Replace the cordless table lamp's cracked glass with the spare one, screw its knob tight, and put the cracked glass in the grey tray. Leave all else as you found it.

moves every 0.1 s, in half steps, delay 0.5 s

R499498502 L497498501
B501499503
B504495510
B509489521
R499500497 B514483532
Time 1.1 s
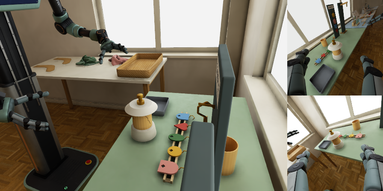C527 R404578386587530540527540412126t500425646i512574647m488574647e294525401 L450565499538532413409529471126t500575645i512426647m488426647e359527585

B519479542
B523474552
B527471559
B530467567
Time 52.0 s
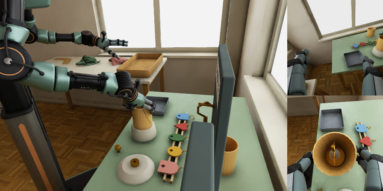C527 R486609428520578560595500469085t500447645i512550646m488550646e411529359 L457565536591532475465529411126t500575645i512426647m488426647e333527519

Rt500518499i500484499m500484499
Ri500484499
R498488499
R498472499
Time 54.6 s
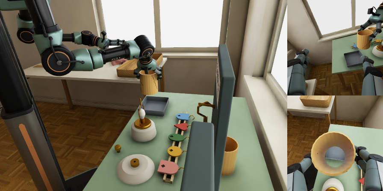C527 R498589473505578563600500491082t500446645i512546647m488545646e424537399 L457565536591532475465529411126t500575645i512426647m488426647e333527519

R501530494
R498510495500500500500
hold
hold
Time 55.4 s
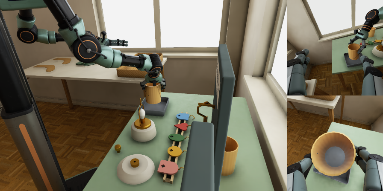C527 R502611489497577563600500505082t500446645i512546647m488545646e442533413 L457565536591532475465529411126t500575645i512426647m488426647e332527519

R500540496
R500528496t500514500i500489499m500489499
R499512497t500505500i500496500m500496500
Rt500499500i500501500m500501500
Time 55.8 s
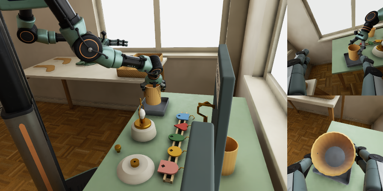C527 R502614489497578563600500505082t500446645i512546647m488545646e444532414 L457565536591532475465529411126t500575645i512426647m488426647e333527519

Rt500498500i500503500m500503500
R497500496499500502500t500497500i500504500m500504500
Rt500496500i500504500m500504500
Rt500491500i500512500m500513500
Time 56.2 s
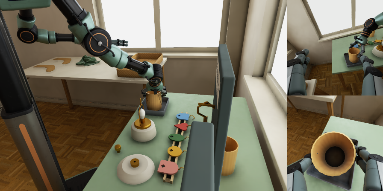C527 R502623489497577563600500505083t500446645i512546647m488545646e452528417 L457565536591532475465529411126t500575645i512426647m488426647e333527519

Rt500493500i500513500m500513500
R498496499t500496500i500510500
hold
Rt500501500
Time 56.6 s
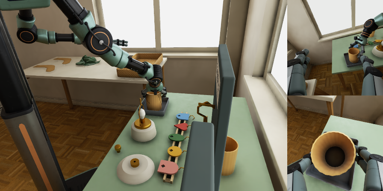C527 R502623488497578563600500504088t500443645i512548647m488548646e452528417 L457565536591532475465529411126t500575645i512426647m488426647e333527519

hold
R501492494
R500482487
R498462477
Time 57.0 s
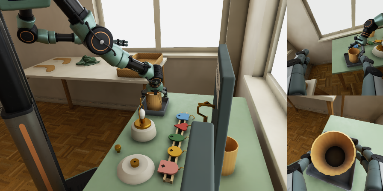C527 R502623488497578563600501504108t500436645i512561647m488561647e453528417 L457565536591532475465529411126t500575645i512426647m488426647e333527519

R499444468500502500500
R505432451500508500500
R511432434500514500500
R518452421500524500500
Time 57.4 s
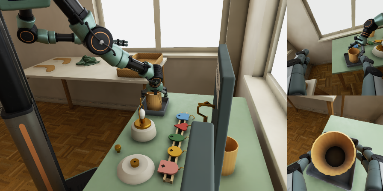C527 R502623488497578563600501505108t500437645i512562647m488562647e452528417 L457565536591532475465529411126t500575645i512426647m488426647e333527519

R526478419500534500500
R529492418502538501500
R530494419502540501500
R529494418500540500500
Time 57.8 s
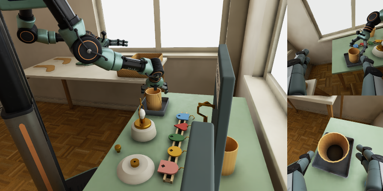C527 R503613482498578563600501502108t500437645i512562647m488562647e441534408 L457565536591532475465529411126t500575645i512426647m488426647e333527519

R528494420500538500500
R527494422500538500500
R530496421500538500500
R530496421498538499500
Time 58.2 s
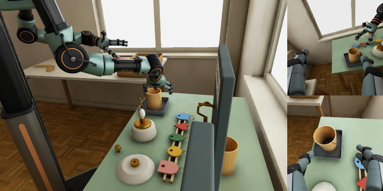C527 R508606465512578561598501480108t500437645i512562647m488562646e434537395 L457565536591532475465529411126t500575645i512426647m488426647e333527519

R530494421498540499500
R529494423500538500500
R527494422499538502500
R528494420497540501500
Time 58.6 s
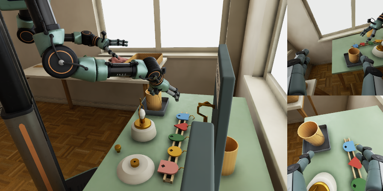C527 R515605448528578556589501453108t500437645i512562647m488562646e430537382 L457565536591532475465529411126t500575645i512426647m488426647e333527519

R529494423498538499500
R530494423500538500500
R530494419500540500500
R528496420498540499500
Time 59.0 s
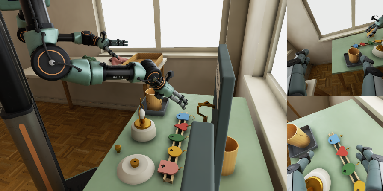C527 R522604432542579545572501431108t500437645i512562647m488562646e429535373 L457565536591532475465529411126t500575645i512426647m488426647e333527519

R530494421498540499500
R530494423500538500500
R530494423500538500500
R529496423497538501500
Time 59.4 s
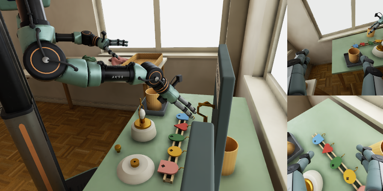C527 R529603415552579532550501414108t500437645i512562647m488562646e430532365 L457565536591532475465529411126t500575645i512426647m488426647e333527519

R531496422497540501500
R533504427500538500500
R537514432500534500500
R532524456498522499500
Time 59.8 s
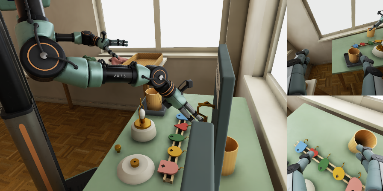C527 R536603398559579516524501403108t500437645i512562647m488562646e433529359 L457565536591532475465529411126t500575645i512426647m488426647e333527519

R523530481
R511522497
hold
R497498501
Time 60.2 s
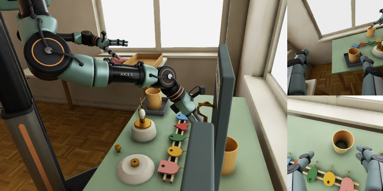C527 R543603382560580498496501400108t500437645i512562647m488562646e438527357 L457565536591532475465529411126t500575645i512426647m488426647e333527519

hold
R498500499t500501500m500499500
R507514499i500499500
R517530498
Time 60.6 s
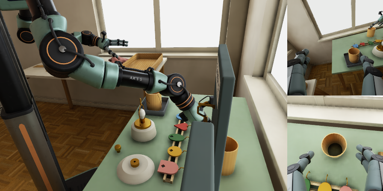C527 R549608376560580492487500401108t500437645i512562647m488562646e444528361 L457565536591533475465529411126t500575645i512426647m488426647e333527519

R524546497
R530558495t500501500m500499500
R531554496t500509500i500492500m500490500
R526540498t500512500i500489500m500488500
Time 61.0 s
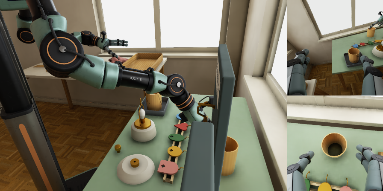C527 R548609376560580492487500401108t500437645i512562647m488562646e444528362 L457565536591532475465529411126t500575645i512426647m488426647e333527519

R513522497i500489500m500488500
R501508498t500507500i500489500m500488500
R497500496499500502500t500493500i500489500m500488500
Rt500495500i500501500m500499500
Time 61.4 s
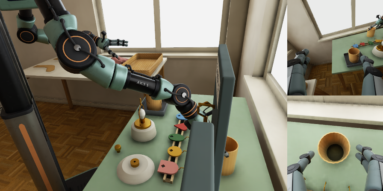C527 R554618375560580492487500401106t500438645i512561647m488561646e452528371 L457565536591532475465529411126t500575645i512426647m488426647e333527519

Rt500504501i500498500m500497500
Rt500516501i500494500m500497500
Rt500518501i500489500m500489500
Rt500514501m500487500
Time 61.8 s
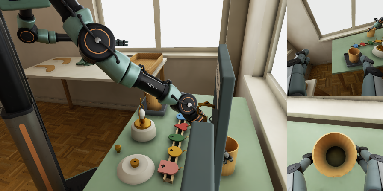C527 R558624375560580492487500401085t500447645i512550647m488549646e461526378 L457565536591532475465529411126t500575645i512426647m488426647e333527519

R496498498t500517500i500484499m500482499
hold
R498494499i500486499
R497476501t500518500
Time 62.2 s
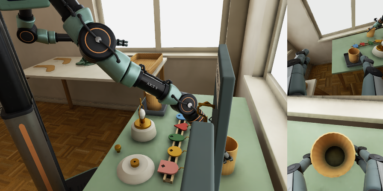C527 R558624375560580492487500401085t500445646i512547647m488546646e462526378 L457565536591532475465529411126t500575645i512426647m488426647e333527519

R495456502501498498500
R483442511501492498500
R468436519500486500500
R455436531500478500500
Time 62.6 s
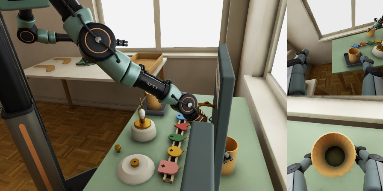C527 R558624375559580492487500401083t500446646i512545647m488545647e462526378 L457565536591532475465529411126t500575645i512426647m488426647e333527519

R442440542501470498500
R431446550501464498500
R427444555500460500500
R427446555500460500500
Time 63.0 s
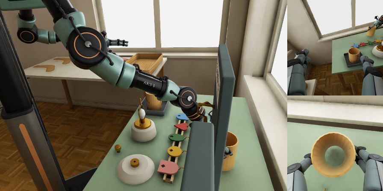C527 R556617376560580493489500401083t500446646i512545647m488545647e454528371 L457565536591532475465529411126t500575645i512426647m488426647e333527519

R426444556502460501500
R425446554502460501500
R428446553501462498500
R428446553501462498500
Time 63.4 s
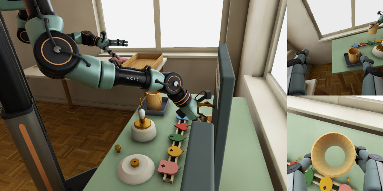C527 R544605384560580505509500400083t500446646i512545647m488545647e440527358 L457565536591532475465529411126t500575645i512426647m488426647e333527519

R428444553502460501500
R427444555502460501500
R430446554500462500500
R430446554500462500500
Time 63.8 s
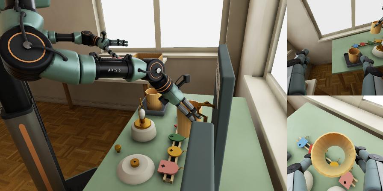C527 R529594396556580522536500407083t500446646i512545647m488545647e430522346 L457565536591532475465529411126t500575645i512426647m488426647e333527519

R430446554503460499500
R430448554503460499500
R431454552500462500500
R434460549500462500500
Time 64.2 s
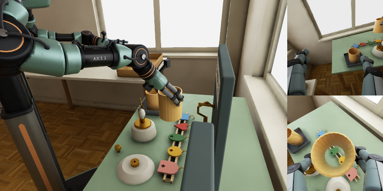C527 R513583407548580536561500420083t500446646i512545647m488545647e426515338 L457565536591532475465529411126t500575645i512426647m488426647e333527519

R444474543502464501500
R458492533502468501500
R481514515500476500500
R494524504500484500500
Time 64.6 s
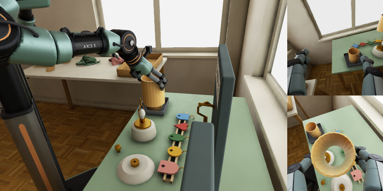C527 R498573418536580548580500440083t500446646i512545647m488545647e424511333 L457565536591532475465529411126t500575645i512426647m488426647e333527519

hold
hold
R498498499
hold
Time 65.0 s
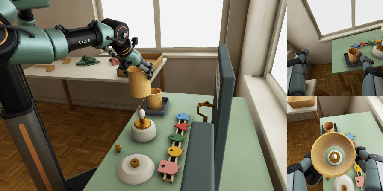C527 R486567428523580556593500462083t500446646i512545647m488545647e421513335 L457565536591532475465529411126t500575645i512426647m488426647e333527519

R498498499
R499506497
R499522497
R501540498
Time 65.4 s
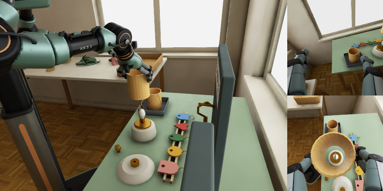C527 R486571428519580557595500469083t500446646i512545647m488545647e420516338 L457565536591532475465529411126t500575645i512426647m488426647e333527519

R502562496
R499580497
R498590499
R497590501
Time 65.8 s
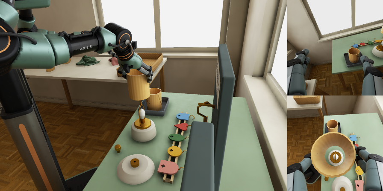C527 R486571428519580557595500469083t500446646i512545647m488545647e419516338 L457565536591532475465529411126t500575645i512426647m488426647e333527519

R498588499
R498574499
R499554497
R499534497
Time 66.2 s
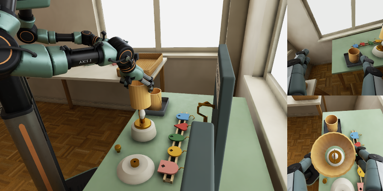C527 R486584428519580557595500469083t500446646i512545647m488545647e414522346 L457565536591532475465529411126t500575645i512426647m488426647e333527519

R497524496
R498516499
hold
hold
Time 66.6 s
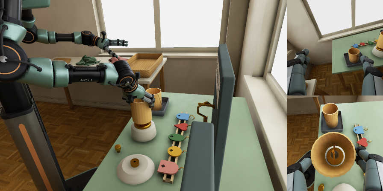C527 R486603428519580557595500469083t500446646i512545647m488545647e411528357 L457565536591532475465529411126t500575645i512426647m488426647e333527519

hold
Rt500515500i500489499m500487499
R498500499499502502500t500506500i500496500m500495500
Rt500499500i500501500m500501500
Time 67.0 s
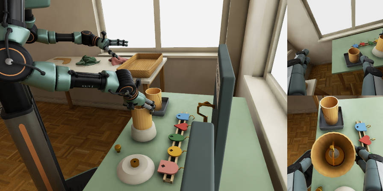C527 R486609428519580557595500469083t500446646i512545647m488545647e411530360 L457565536591532475465529411126t500575645i512426647m488426647e333527519

R499500497500500500500t500498500i500502500m500502500
R496494494501498498500t500497500i500503500m500503500
R495484488t500496500i500504500m500504500
R494464481t500491500i500514500m500512500
R491448473500500500500t500502501i500498500m500495500
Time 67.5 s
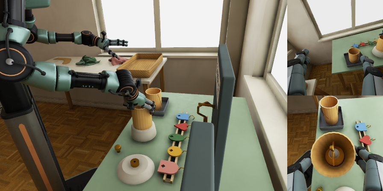C527 R486609428519580557595500468083t500445646i512545647m488546647e411530360 L457565536591532475465529411126t500575645i512426647m488426647e333527519

R487440455495498502500t500519500i500490500m500489500
R484446440487494503500t500520500i500490500m500489500
R484482431479488502500i500490499m500489500
R487522428472484506500i500489499m500488499
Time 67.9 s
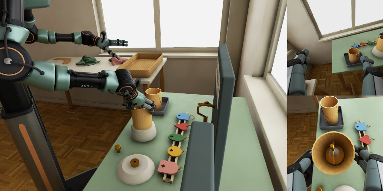C527 R486608427519580557595500469090t500442646i512549647m488549647e411529358 L457565536591532475465529411126t500575645i512426647m488426647e333527519

R490544427468484506500i500489500m500488500
R489546429466484505500t500504500i500489500m500495500
R487548428466484505500t500508500i500495500m500496500
R489546429468484506500t500511500i500496500
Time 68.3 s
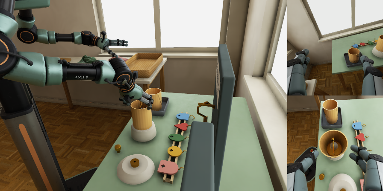C527 R483597418517583554596499471075t500453646i512546647m488544647e413520344 L457565536591532475465529411126t500575645i512426647m488426647e333527519

R488546427466484505500t500503499i500497499m500495499
R489546429466484505500t500502500i500498500m500499500
R487552433469484504500t500503499i500498500m500498500
R491554444473486504500t500510498i500494499m500495499
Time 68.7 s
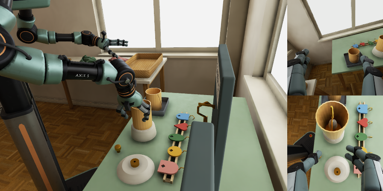C527 R481604402509593536598497482059t500458646i512534647m488532647e416517340 L457565536591532475465529411126t500575645i512426647m488426647e333527519

R491550464483492502500t500502500i500499500m500499500
R497540487t500501500i500501500m500502500
R499522497t500498501
hold
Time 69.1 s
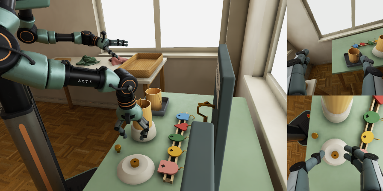C527 R479614386502599513600498495048t500465645i512530646m488529646e416520343 L457565536591532475465529411126t500575645i512426647m488426647e333527519

hold
hold
R497518501t500502500i500499500m500499500
R497538501t500506499i500496500m500496500
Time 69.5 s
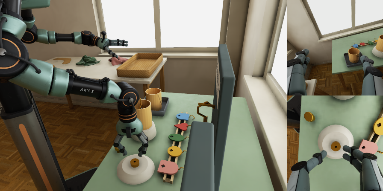C527 R477625378500600501600500501041t500470645i512528646m488528646e416524349 L457565536591532475465529411126t500575645i512426647m488426647e333527519

R497544501t500507500i500493500m500493500
R498538499t500511500i500489500m500489500
R498524499498500499500t500510500i500489500m500489500
Rt500502500i500498500m500498500
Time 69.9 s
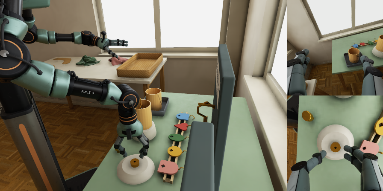C527 R477626378500600501600500501044t500469645i512530646m488530646e416525350 L457565536591532475465529411126t500575645i512426647m488426647e333527519

Rt500507497i500495498m500495498
Rt500513494i500491496m500491496
Rt500515494i500489496m500489496
Rt500515494i500488496m500488496
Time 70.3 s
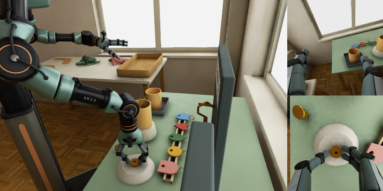C527 R477635378500600500600500501028t500478645i512522646m488523646e418528355 L457565536591532475465529411126t500575645i512426647m488426647e333527519

R500494500t500515495m500488497
R500476500
R500454500500498500500
R499426497500490500500
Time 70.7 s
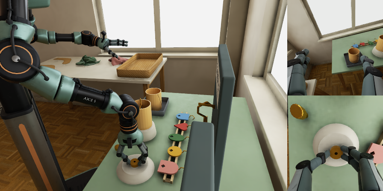C527 R477636378500600500600500501025t500479645i512521646m488521646e418529356 L457565536591532475465529411126t500575645i512426647m488426647e333527519

R498404499500482500500
R498392499500472500500
R499390502502464501500
R502398510501462503500
R504404522499460502500
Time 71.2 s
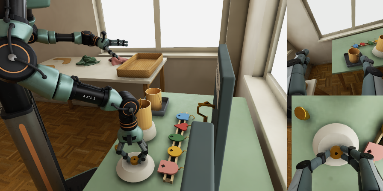C527 R477631378500600500600500502025t500480645i512521646m488521646e417527353 L457565536591532475465529411126t500575645i512426647m488426647e333527519

R505418539500462500500
R507428553500460500500
R510440568500462500500
R512448581500462500500
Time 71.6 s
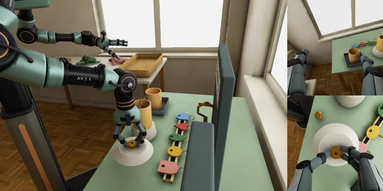C527 R477610378501600500598499520025t500480645i512521646m488521646e417516339 L457565536591532475465529411126t500575645i512426647m488426647e333527519

R514456591500462500500
R516462596500460500500
R517468599500462500500
R516472600500462500500
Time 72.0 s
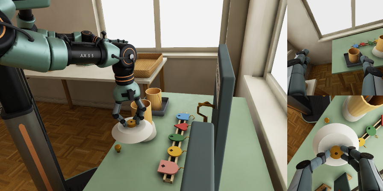C527 R478592385500600500588500547025t500480645i512521646m488521646e423511333 L457565536591532475465529411126t500575645i512426647m488426647e333527519

R513476597499462502500
R512486590500460500500
R510516564500464500500
R504546536500470500500
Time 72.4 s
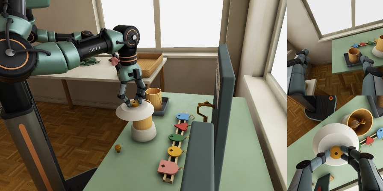C527 R481583403500600500571500570025t500480645i512521646m488521646e419527353 L457565536591532475465529411126t500575645i512426647m488426647e333527519

R500554513500482500500
R500542500
R499524497
hold
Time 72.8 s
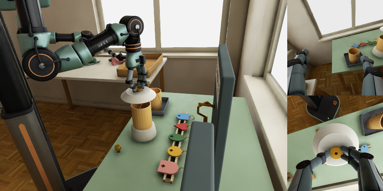C527 R484579424500600500549500587025t500480645i512521646m488521646e417537386 L457565536591532475465529411126t500575645i512426647m488426647e333527519

hold
hold
hold
R499500497
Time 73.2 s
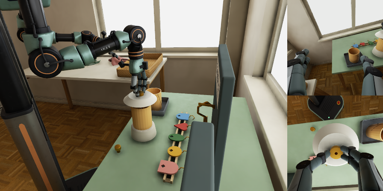C527 R485588429499600500536501593025t500480645i512521646m488521646e415537392 L457565536591532475465529411126t500575645i512426647m488426647e333527519

R499504497
R499506497
R499508497
R499510497
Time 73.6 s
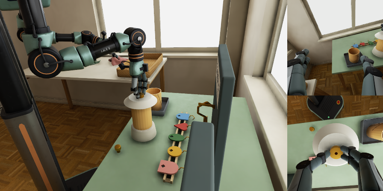C527 R485590429500600500536500593025t500480645i512521646m488521646e415537392 L457565536591532475465529411126t500575645i512426647m488426647e333527519

R498510499
R498508499
R498508499
R499510497
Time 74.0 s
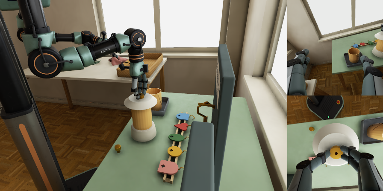C527 R485591429500600500536500593025t500480645i512521646m488521646e415537392 L457565536591532475465529411126t500575645i512426647m488426647e333527519

R499510497
R499510497
R498508499
R498508499
